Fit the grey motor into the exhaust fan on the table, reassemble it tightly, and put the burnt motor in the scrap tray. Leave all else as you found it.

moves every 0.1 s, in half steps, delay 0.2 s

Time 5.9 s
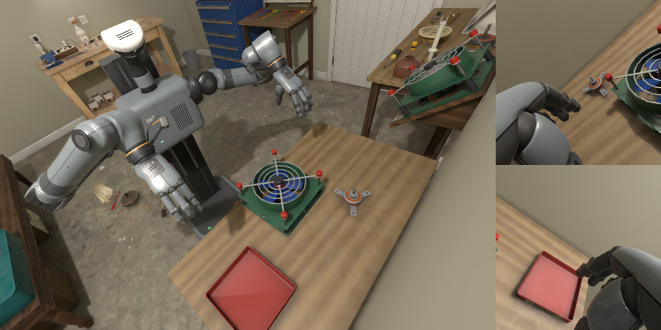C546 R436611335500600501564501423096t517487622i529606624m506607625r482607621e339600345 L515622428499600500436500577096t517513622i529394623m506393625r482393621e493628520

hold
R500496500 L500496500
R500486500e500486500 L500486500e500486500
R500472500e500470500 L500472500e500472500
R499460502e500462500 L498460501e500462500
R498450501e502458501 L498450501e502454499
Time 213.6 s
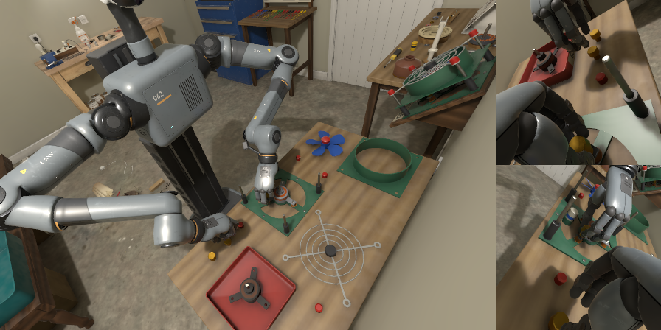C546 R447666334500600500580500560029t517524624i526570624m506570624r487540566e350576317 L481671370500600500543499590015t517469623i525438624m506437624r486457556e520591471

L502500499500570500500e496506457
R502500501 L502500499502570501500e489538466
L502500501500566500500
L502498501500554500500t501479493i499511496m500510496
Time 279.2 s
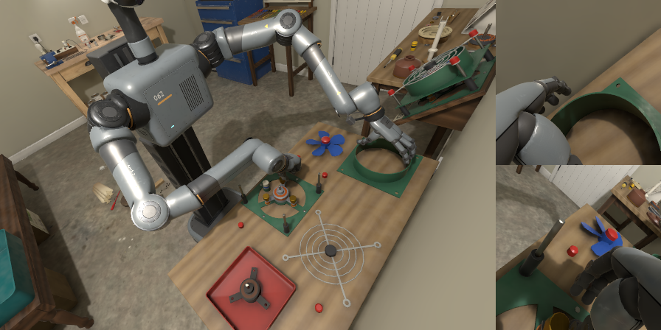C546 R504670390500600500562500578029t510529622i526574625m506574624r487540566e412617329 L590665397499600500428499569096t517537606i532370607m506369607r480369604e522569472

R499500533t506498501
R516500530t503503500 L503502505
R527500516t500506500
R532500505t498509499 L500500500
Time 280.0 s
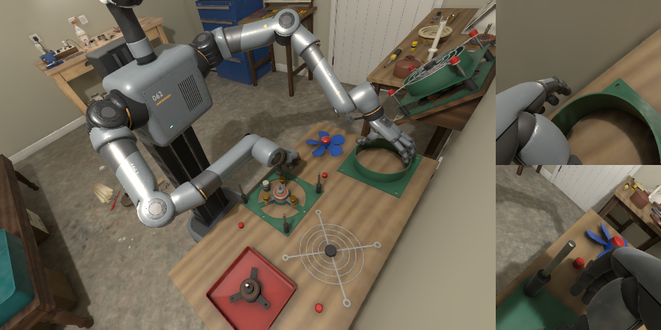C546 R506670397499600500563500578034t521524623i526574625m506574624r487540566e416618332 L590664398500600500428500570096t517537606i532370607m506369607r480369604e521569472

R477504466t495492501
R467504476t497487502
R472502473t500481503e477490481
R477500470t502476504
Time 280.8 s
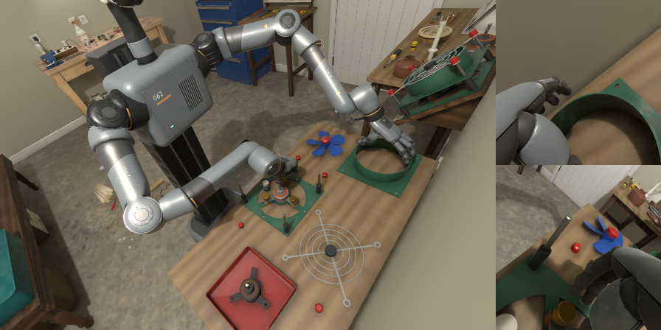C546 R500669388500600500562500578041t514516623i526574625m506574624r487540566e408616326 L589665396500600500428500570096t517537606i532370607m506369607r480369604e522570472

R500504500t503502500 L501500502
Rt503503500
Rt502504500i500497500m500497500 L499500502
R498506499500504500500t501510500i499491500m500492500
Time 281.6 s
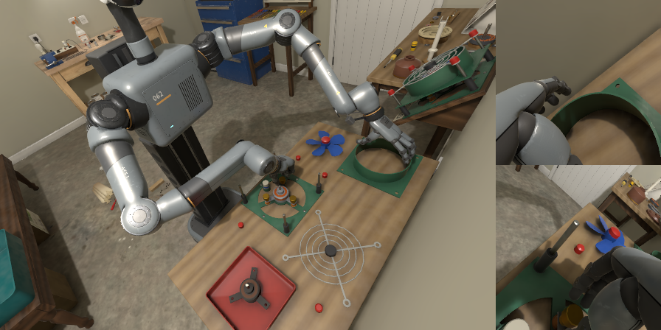C546 R499670389499600499566501575025t517523624i525564625m506565625r487540566e406617327 L590665397500600500428500570096t517537606i532370607m506369607r480369604e522570472

R499502498500516500500t502518493i499491496m500492495r500500498 L499498496
R500504500500536500500t504533485i499483492m500483491r500500497
R500502500500560500500t504530487i499484493
R500502500500586500500t505530488i499485494r500500497
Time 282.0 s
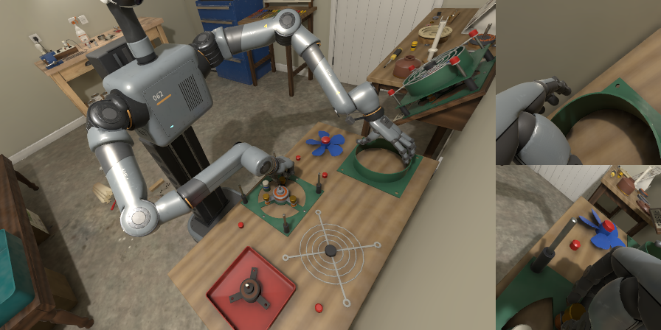C546 R499671389500600500572500569017t516528623i525561624m506563624r487540566e405619327 L590665397500600500428500570096t517537606i532370607m506369607r480369604e522570472

R502502501498606499500t507533485i499483493m500482491r500500497
R502502501498614499500t508537482i499482492m500480490
R502502501498618499500t509537482r500500497
R502500499498618499500t511537482e533546608
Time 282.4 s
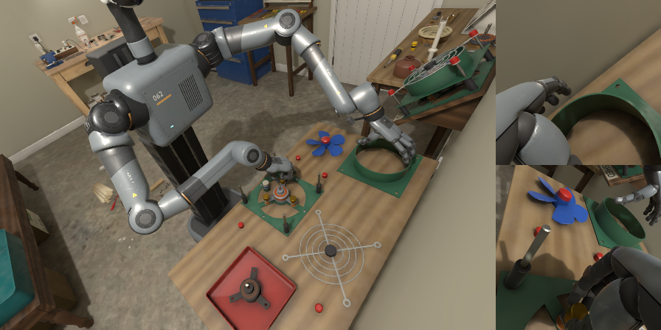C546 R499671389499600501599501514015t514530622i525559623m506563624r487541562e399632338 L590665397500600500428500570096t517537606i532370607m506369607r480369604e522570472

R500500500500484500500m500478489r500501497
hold
Rt512537482i499486494r500501498
hold
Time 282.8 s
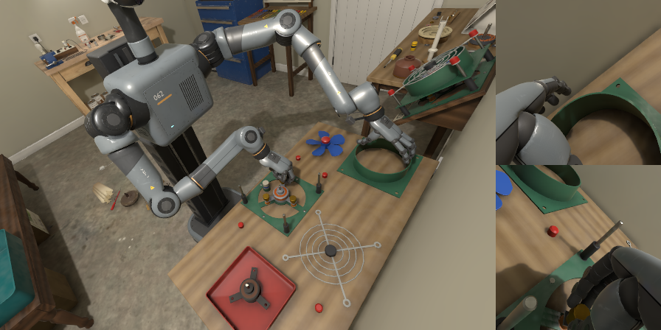C546 R500671389500600500597500475014t515530622i524558623m506563624r487541558e399639348 L590665398500600500428500569096t517537606i532370607m506369607r480369604e522570472

R500500500
Rt506530488i499486495m500483492r500501500 Lt500498501i500504503m500502502r500502502
Rt502512496i500495498m500493497 Lt500494506i499509508m500507507r501508507
R500498500t500499500i500501500m500501500r500499500 L500502500t500489509i499509507m500511509r501511510
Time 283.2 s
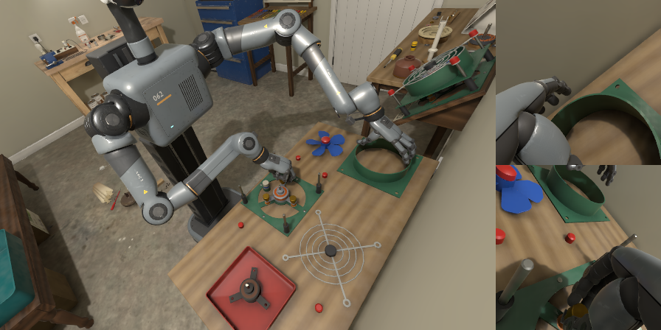C546 R499671389500600501597500477014t516530622i525558623m506563624r487542557e399639348 L590665397500600500428500570096t517537606i532370607m506369607r480370604e522570472

Rt500499500i500501500r500499500 Li499507505m500505504r501507506
R500496500t500499500i500502500m500501500 L499502502i499505503m500505504r501505504
R499496498t500499500i500502500m500502500 L499502498
R499494498t500496500i501506500m500505500r500500501 L499504498t499498501i500501500m500501500
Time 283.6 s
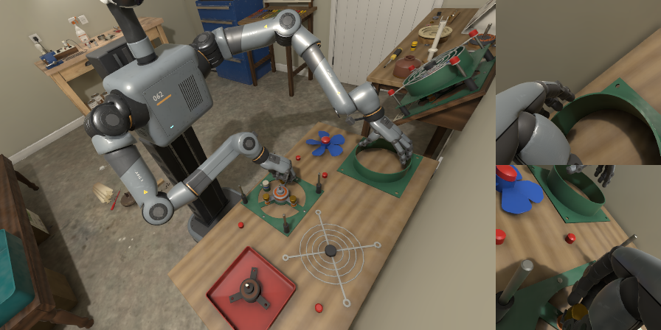C546 R500671389500600501597500477019t516528623i525560624m506565624r487542557e399639348 L590665397500600500428500570096t517527615i531380615m506378615r481379613e522570472

R499480498t501494500i501509500m500506500r500499505 L499520502500498500500t499490505i500507503m500504501
R497462495t501496501i501508501m500503500r500498506 L500538508500496500500t500501500i500500501m500501500
R491450481500502500500r500499506 L500550506498496499500t500495502i500503501m500503501
R484444462r500500505 L501556502t500481507i500511504m500508503
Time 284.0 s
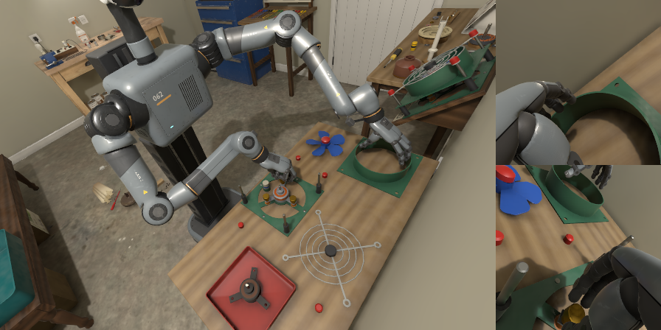C546 R499668389500600501597500477027t516524623i525566624m506570624r487541559e400638348 L590667397500600500428499569096t517523617i530384616m506381617r481381614e522571472

R475452436498504499500t500501500e477482464 L500548500t500503498i500498499m500499500
R468462418498504501500 L499530498t500513494i501491495m500493497r500497498
R466474411499506502500r500500501 L500514500t500521488i502483490m500486492r499491493
R464482410500506500500 L500506500t500516489i502486489m500487490r499489491
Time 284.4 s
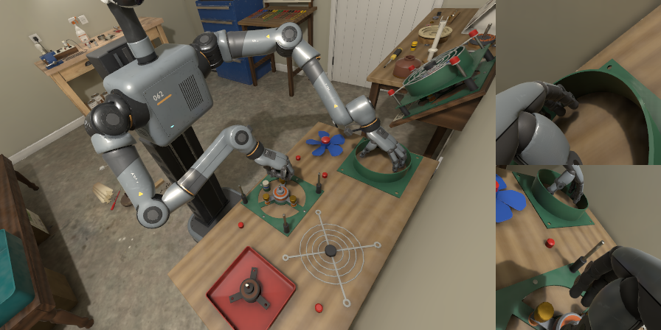C546 R496657381500600500597500475032t517522624i526571625m506571624r487540566e397636343 L590678398499600499427500568096t517512622i530390619m506386619r481381614e521580470

R464486408500506500500 Lr499492492
R465486406500506500500 L499502502t501508491r499494495
R465490406500506500500 L500502500t501510490m500495496r499493495
R464494408 L500502500t502511489m500495496r499493495
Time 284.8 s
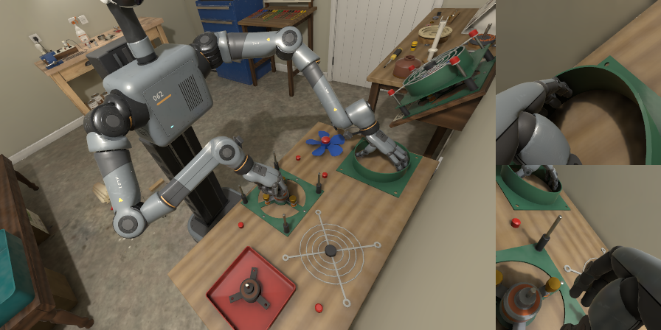C546 R488653360500600500596500471031t517523623i526571625m506571624r487540566e384632335 L590681398500600499427500568096t516530612i532372607m506373610r480375608e521582470

R465500406500506500500 Lt502513488m500494496r499492494
R463506406498508499500e442470483 L499502502502500501500t502514488i500499500r499492494
R464510408498506501500 L499500502t502516486m500493496r499491494
R465512406499506502500 Lt502517485r499490493
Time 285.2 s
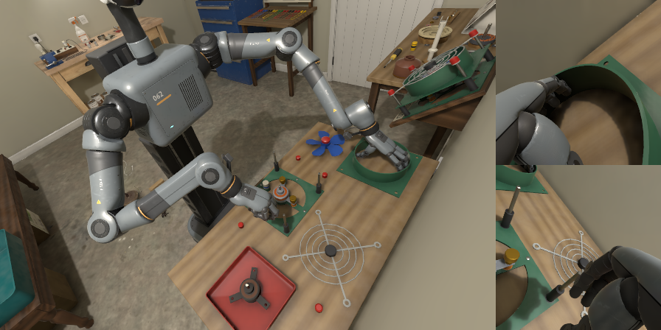C546 R479652337500600501594500466031t517523623i526571625m506571624r487540566e368625330 L590681398500600499427501568096t516529611i532371606m506372609r480374606e521583470

R465512406500506500500 L498498499t503518484m500492496r499489492
R464512408500506500500 L498496499t503520483
R469510420 L498492499t503521481i500498499m500492495r499488491
R475510434500504500500 L498488499t503522480m500491495r499487491
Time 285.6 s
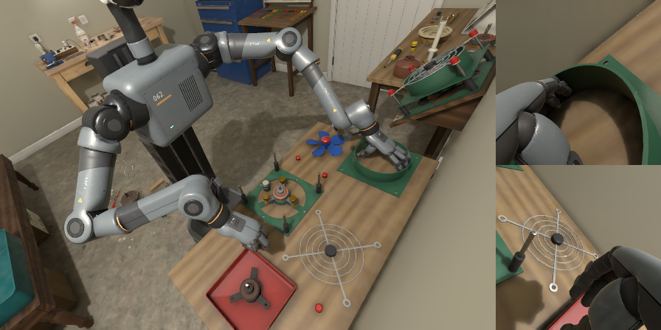C546 R471654316500600500593500463031t517523623i526571625m506571624r487540566e358619328 L590681398500600499427501568096t516529611i532371607m506371609r480373606e521583470

R482518455498504499500 L498480499t503523478i500498498r499486490
R488526476 L498476499t504524476m500491494r498486489
R494516492 L498476499t504526475m500490494r498485488
R498506499 L500478500m500490493r498484487
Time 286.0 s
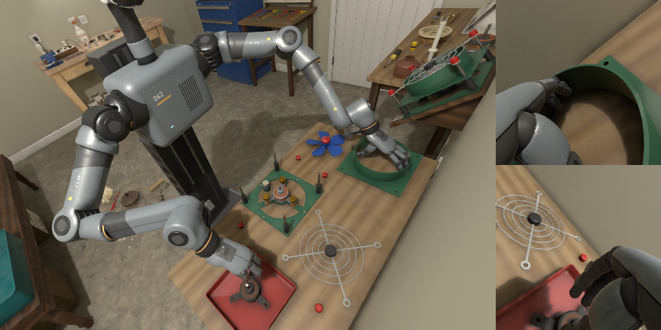C546 R466658304500600500592500460031t517523623i526571625m506571624r487540566e355618328 L590679398500600500427500568096t516529612i532371607m506371609r480373607e521580471

L500486500e500486500
Lt505526474i500497498m500489492r498483486e498490499
L498496499t505526473r498482485
Lm500488491r498481484
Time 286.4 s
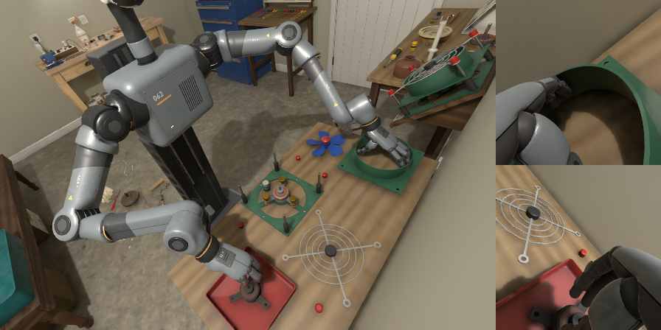C546 R466660303500600500592500460031t517523623i526571625m506571624r487540566e355618329 L590676398500600500427500568096t516529612i532371607m506371609r480374607e522578471

Lt506526473r498481483
Lr498480483
Lm500487491r498480482
Lt507526472m500487490r498479481
L498490499i500497497r498478480
L498470499t507527472m500487490r498478479
L490450497i500497498m500486490r498478479
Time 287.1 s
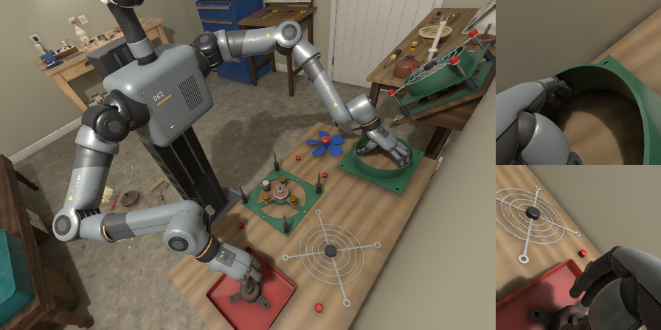C546 R466660303500600500592500460031t517523623i526571625m506571624r487540566e355618329 L590676398500600500427500568096t516529612i532370606m506371609r480373607e522577471

L473436494r497477478
L451430488t508528471
L432432482t508528470m500487490r497477477
L419436478r497476477e491460539
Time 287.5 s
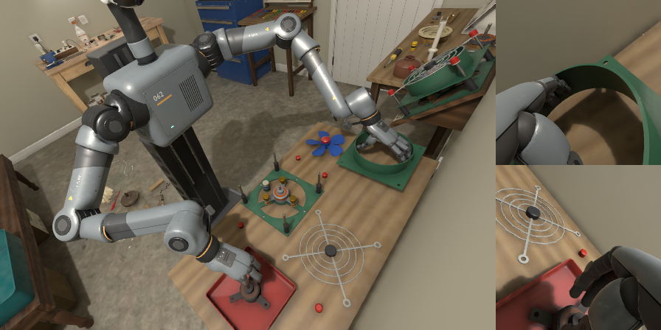C546 R466660303500600500592500460031t517523623i526571625m506571624r487540566e355618329 L586665397500600500426500568096t516528613i532370606m506370608r480372606e521570478

L413440477i500498499r497476476e490462533
L411446476t507529469m500487490e490468526
L406460472t508530468i500499499r497476475e493480517
L400476473t508530468i500499499e495488509
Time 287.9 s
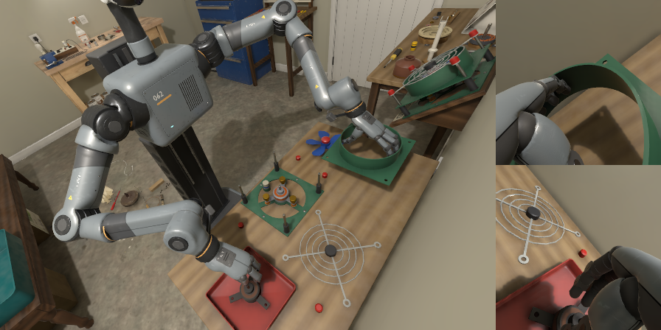C546 R466660303500600500592500460031t517523623i526571625m506571624r487540566e355618329 L571653393500600500426500568096t517527613i532369605m506369608r480372606e520564484

L398490472r497475474e499496502
L398498472t508530467i500499500e502500492
L400500473t508530467i500501500e504500487
L400498473t508530467r497475473
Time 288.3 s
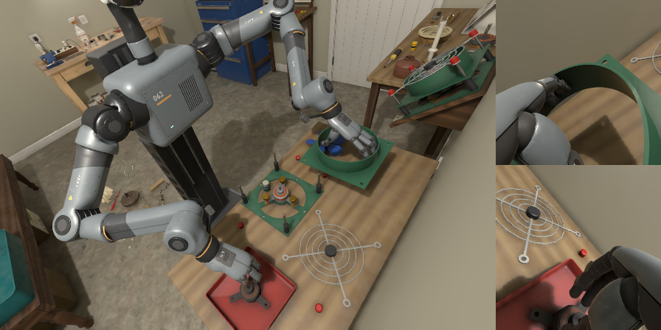C546 R466659303500600500592500460031t517523623i526571625m506571624r487540566e355618329 L547647387500600500426500567096t517527613i532369605m506369607r480372606e519561486

L398498472500502500500t508530466m500488491
L398500472t508531466i500500501
L398498472t508531466r497474472e507506454
L400498473t508531465
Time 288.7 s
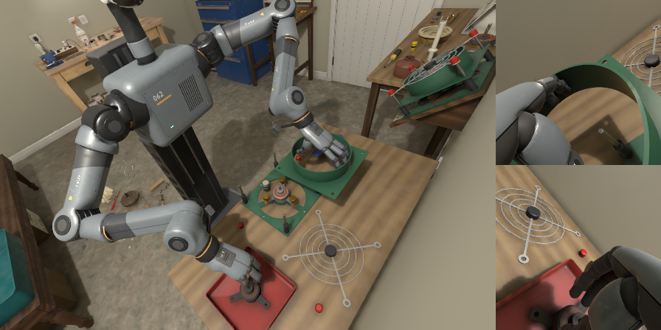C546 R466660303500600500592500460031t517523623i526571625m506571624r487540566e355618329 L527648382500600500426501568096t517527613i532370606m506369608r480372606e520563482

L402498471t508531465
L407498475t508531464
L427496481t508531464e500506450
L450498487t508531464e500498465
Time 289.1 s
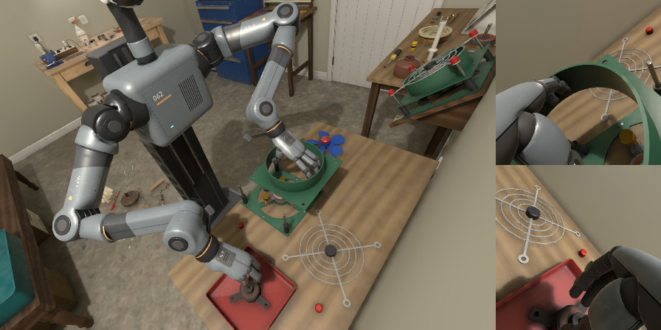C546 R466660303500600500592500460031t517523623i526571625m506571624r487540566e355618329 L505648376501600500427501568096t517527613i532370607m506369608r480372606e521565471

L477498493t508531464e501498484
Lt508531464m500489491
Lt509531464
Lt509531464
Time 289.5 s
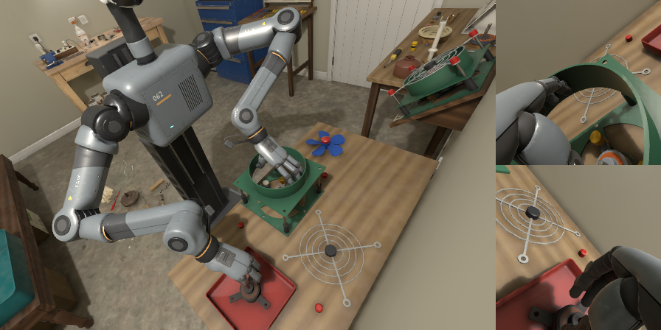C546 R466660303500600500592500460031t517523623i526571625m506571624r487540566e355618329 L493648373500600500427501568096t517527613i532370607m506369608r480372606e521566463

Lt509531464
Lt508531464
Lt508531464m500488492
Lt508531464
Lt508531464
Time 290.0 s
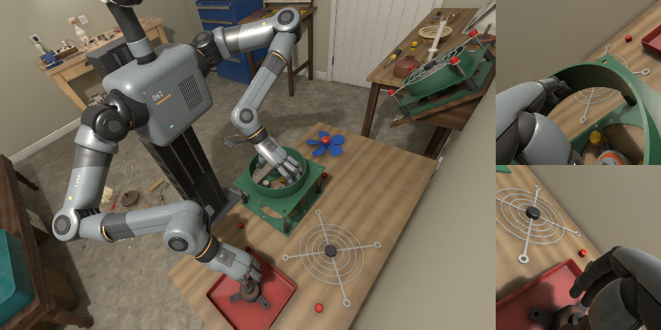C546 R466660303500600500592500460031t517523623i526571625m506571624r487540566e355618329 L494648373500600500427500568096t518527613i532370607m506369607r480372606e521567463

Lt508531464m500489492
L499500502500502500500t508531464
L499506504501502502500t508531464
L499512504t508531464
L501514504501502502500t508531464
L499514504501502502500t508531464
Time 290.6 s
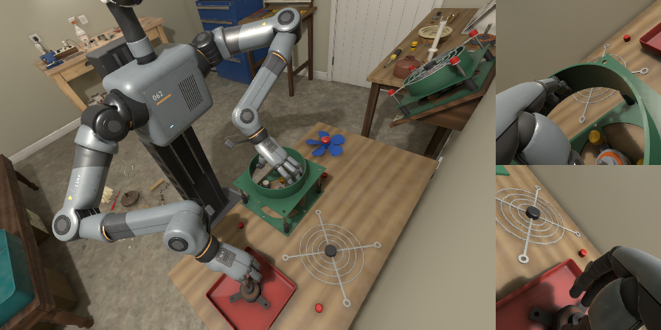C546 R466660303500600500592500460031t517523623i526571625m506571624r487540566e355618329 L493649373499600500428499569096t518527613i532370607m506369608r480372606e521567463

L499514502t508531464
L498516499t508531464m500490492
L498516499t508531464
L500512500t508531464
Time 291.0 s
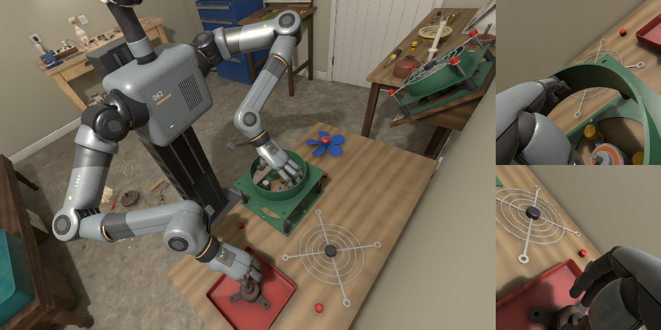C546 R466660303500600500592500460031t517523623i526571625m506571624r487540566e355618329 L493652374498600501428498569096t518527613i532370607m506369608r480372606e521569463

Lt508531464
L499498502t508531464
Lt508531464m500489493
Lt508531464
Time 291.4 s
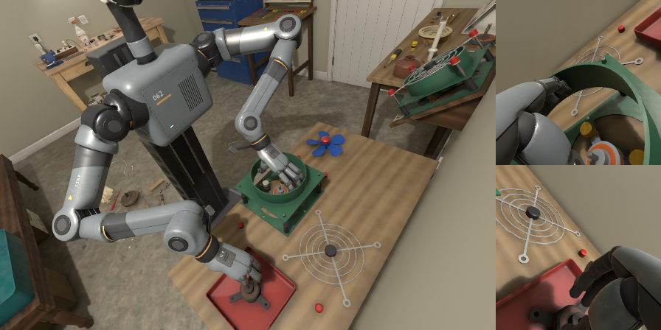C546 R466660303500600500592500460031t517523623i526571625m506571624r487540566e355618329 L493655373498600501428497569096t518527613i532370607m506369607r480372606e521571463

Lt508531464m500490493
L500508500t508531464
L500528500t508531464
L500544500t508531464e499526489
L500550500t508531464e498526487
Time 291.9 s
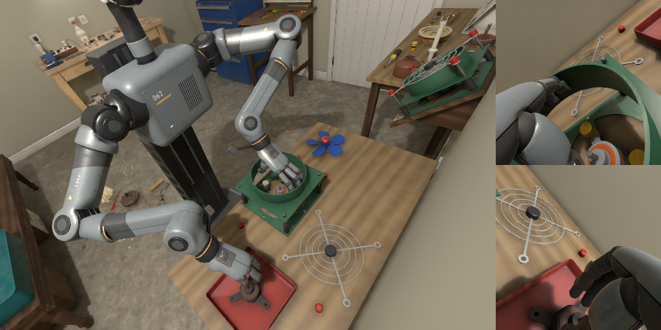C546 R466660303500600500592500460031t517523623i526571625m506571624r487540566e355618329 L493657374498600501428498570096t518527613i532370607m506369608r480372606e521573462

L499544502t508531464
L500530500t507531464
L499518502t507531464
Lt507531464
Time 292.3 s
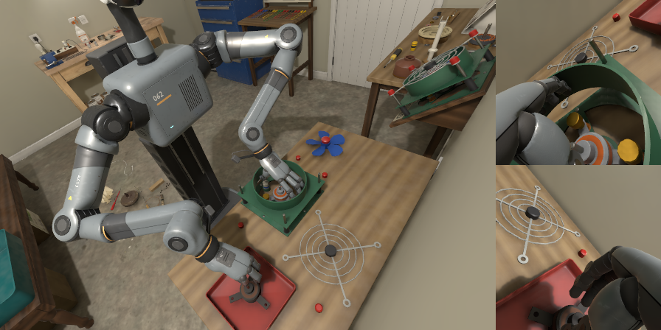C546 R466660303500600500592500460031t517523623i526571625m506571624r487540566e355618329 L493668374498600501428497570096t518527613i532370607m506369608r480372606e521579460

Lt507531464
Lt507531464m500491493
Lt507531464
Lt507531464
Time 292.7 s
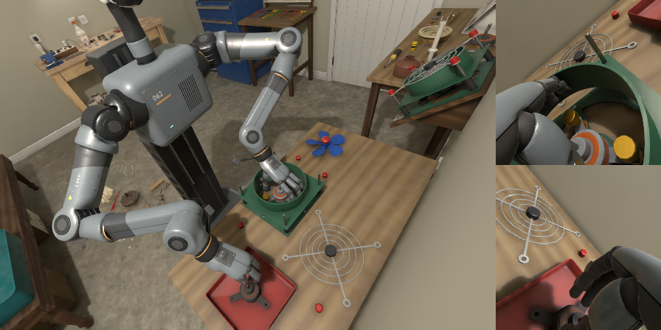C546 R466660303500600500592500460031t517523623i526571625m506571624r487540566e355618329 L493669374499600500428499570096t518527613i532370607m506369608r480372606e521580460

Lt507531464
Lt507531464
Lt507531464
Lt507531464
Lt505524479i500504503m500495497r498482485
Lt500506498i499509507m500505505r500500502
L500500500t499501501i499507505m500511509r501508507
Lt499499502i499506505m500511509r500504504
L500500500t499497502i499505504m500506504r501506504
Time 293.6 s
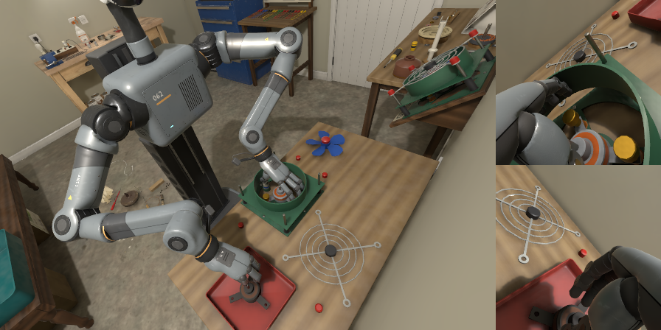C546 R466660303500600500592500460031t517523623i526571625m506571624r487540566e355618329 L493668374499600500428499570096t518527614i531374610m506370609r480372607e521580460

Lt499496502i500502501m500501500r500504503
L500494500t499484507i500509503m500505501
L500480500t500501500i500501501m500501501
L500460500t500497502i500503502m500502501
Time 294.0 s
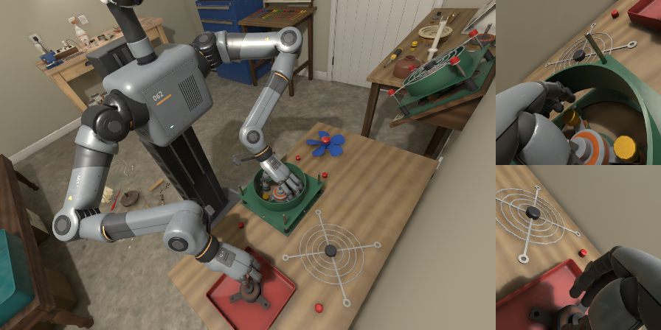C546 R466660303500600500592500460031t517523623i526571625m506571624r487540566e355618329 L493668374498600501428498570096t517525616i531381615m506380616r481380613e521579460

L500436500t500484505i500511504m500506501e504454509
L499416502t500504497i500499499m500499500e503442518
L507418510500504500500t500507496i500496499m500499501r500502501e501446534
L520434523500510500500t500513494i501492497m500496499r500501500e499452554
